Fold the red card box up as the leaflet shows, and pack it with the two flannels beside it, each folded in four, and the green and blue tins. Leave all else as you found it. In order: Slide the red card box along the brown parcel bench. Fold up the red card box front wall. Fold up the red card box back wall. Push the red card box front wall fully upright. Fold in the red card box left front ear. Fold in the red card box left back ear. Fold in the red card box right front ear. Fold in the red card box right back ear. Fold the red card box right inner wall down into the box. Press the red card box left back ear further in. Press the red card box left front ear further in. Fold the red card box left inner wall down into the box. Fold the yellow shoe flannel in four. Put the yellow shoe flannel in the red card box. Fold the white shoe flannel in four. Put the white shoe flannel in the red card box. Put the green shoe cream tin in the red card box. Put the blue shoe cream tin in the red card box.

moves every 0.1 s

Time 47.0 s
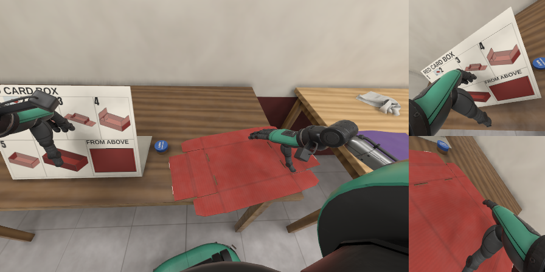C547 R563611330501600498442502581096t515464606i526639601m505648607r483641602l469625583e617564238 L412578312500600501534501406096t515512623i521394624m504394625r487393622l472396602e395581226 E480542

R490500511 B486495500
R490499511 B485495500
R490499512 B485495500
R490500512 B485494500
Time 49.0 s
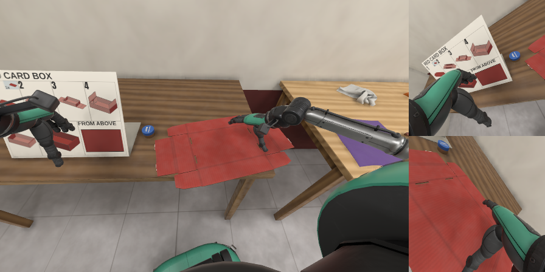C547 R546611350501600498442502581096t515464606i526639601m505648607r483641602l469625583e618551271 L412578312499600501534501406096t515512623i521394624m504394625r487393622l472396602e395581226 E480542

R499500502 B500500500
R497500502 B499499500
R497500500 B499497500
R497499499 B498496500
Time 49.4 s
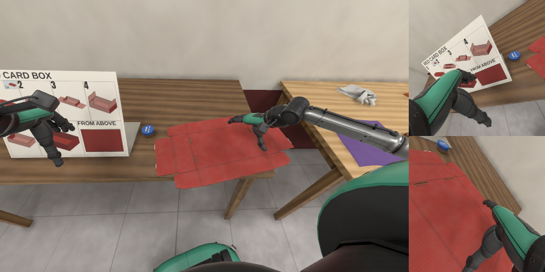C548 R545611351501600498442502581096t515464606i526639601m505648607r483641602l469625583e618550272 L412578312500600501534501406096t515512623i521394624m504394625r487393622l472396602e395581226 E480542

R495500500 B498495499
R493500501 B498494498
R491499501500499500500 B498493498
R491500501e496506505 B497493499
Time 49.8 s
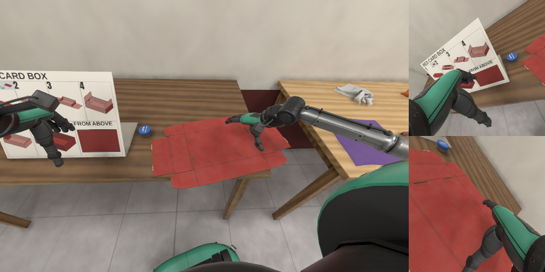C548 R542611351501600498441502581096t515464606i526639601m505648607r483641602l469625583e617552274 L412578312500600501534501406096t515512623i521394624m504394625r487393622l472396602e395581226 E480542

R490500500e495508505 B497492499
R488500499 B497491498
R487499500 B497490498
R487500501 B496489498
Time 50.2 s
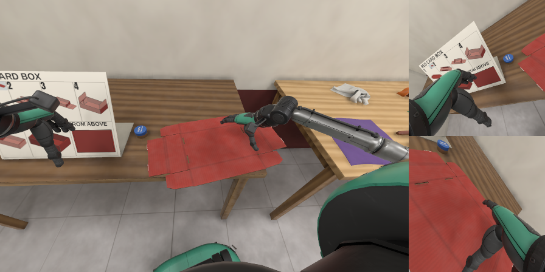C547 R537611351501600498441502581096t515464606i526639601m505648607r483641602l469625583e614557276 L412578312500600501534501406096t515512623i521394624m504394625r487393622l472396602e395581226 E480542

R486500501 B496488497
R484500500500499500500 B495488497
R483499500 B495487497
R483499500 B495487498
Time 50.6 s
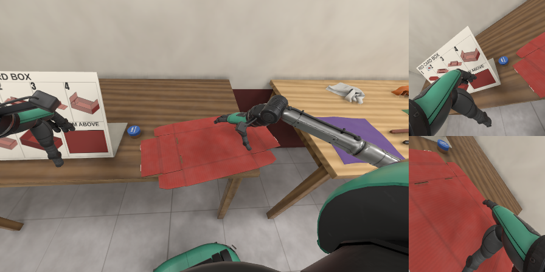C548 R530611351501600498440502580096t515464606i526639601m505648607r483641602l469625583e610564278 L412578312500600501534501406096t515512623i521394624m504394625r487393622l472396602e395581226 E480542

R483500501 B495486497
R482500501501499500500 B495485497
R481500500 B495485497
R481500500500499500500 B495485497
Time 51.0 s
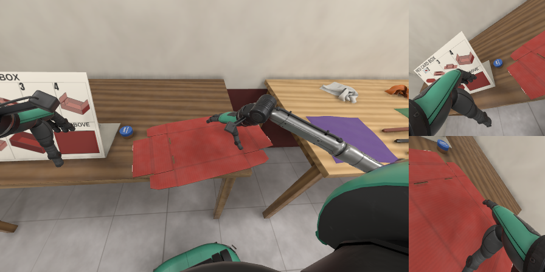C548 R522611351501600499439502580096t515464606i526639601m505648607r483641602l469625583e604570281 L412578312499600501534501406096t515512623i521394624m504394625r487393622l472396602e395581226 E480542

R480499500 B494484496
R479499500 B494484497
R480500500 B494484497
R479499500500499500500 B494484497
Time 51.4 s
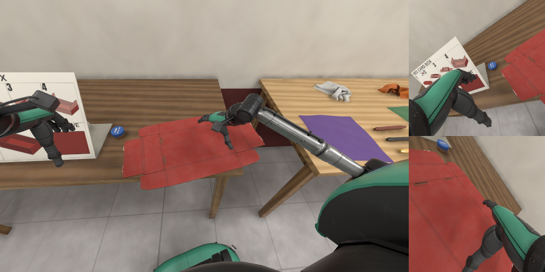C547 R513611352501600498439502579096t515464606i526639601m505648607r483641602l469625583e597575285 L412578312499600501534501406096t515512623i521394624m504394625r487393622l472396602e395581226 E480542

R479499500 B494484496
R480500500 B495484496
R480500500501499501500 B495484497
R480500500 B494484497
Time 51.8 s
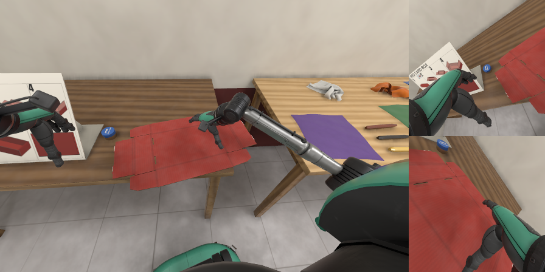C547 R504611352501600499438502578096t515464606i526639601m505648607r483641602l469625583e589579288 L412578312500600501534501406096t515512623i521394624m504394625r487393622l472396602e395581226 E480542

R480500500500499500500 B494484497
R480499499 B494484497
R481499499 B495485497
R482500500 B495485496
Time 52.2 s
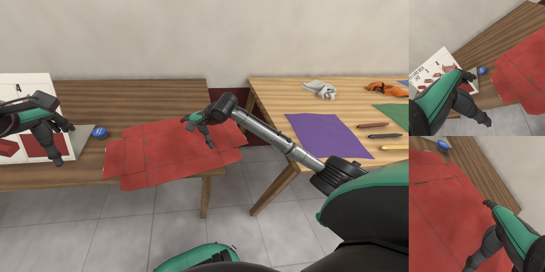C547 R496611352501600498437502578096t515464606i526639601m505648607r483641602l469625583e582582291 L412578312499600501534501406096t515512623i521394624m504394625r487393622l472396602e395581226 E480542

R481500500500499500500 B495486497
R482499500 B495486497
R484499499 B495487497
R485499499 B495488497
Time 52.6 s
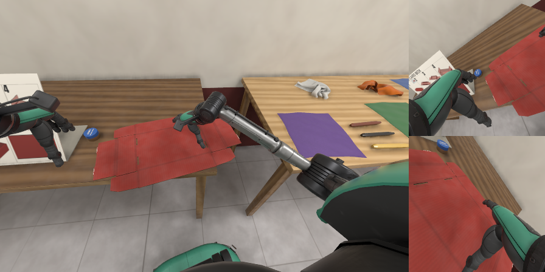C547 R488611351501600498436502577096t515464606i526639601m505648607r483641602l469625583e575583294 L412578312500600501534501406096t515512623i521394624m504394625r487393622l472396602e395581226 E480542

R485500499501499500500 B496488498
R485500499 B496489498
R487500501 B496490498
R488500500 B497490498
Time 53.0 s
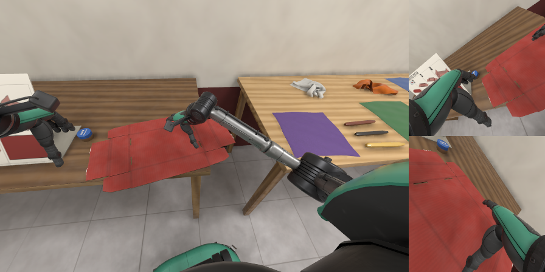C548 R482611351501600499436502577096t515464606i526639601m505648607r483641602l469625583e570584295 L412578312499600501534501406096t515512623i521394624m504394625r487393622l472396602e395581226 E480542

R489499499 B497491498
R490500500 B497492498
R491500500500499500500 B498493498
R493499499 B498494499
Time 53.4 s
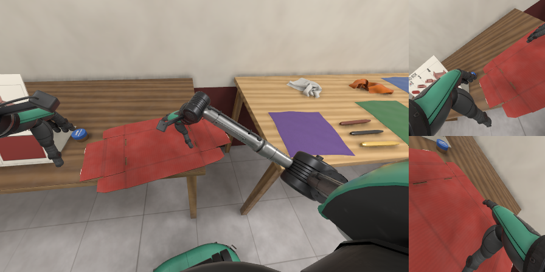C547 R477611351501600499435502576096t515464606i526639601m505648607r483641602l469625583e566584296 L412578312499600501534501406096t515512623i521394624m504394625r487393622l472396602e395581226 E480542

R494500499 B498495499
R495500499 B498496499
R496499500 B499497500
hold
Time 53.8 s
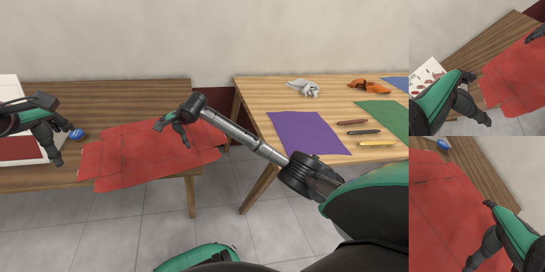C547 R475611351501600499435502576096t515464606i526639601m505648607r483641602l469625583e564584297 L412578312499600501534501406096t515512623i521394624m504394625r487393622l472396602e395581226 E480542

hold
R499500500
hold
hold
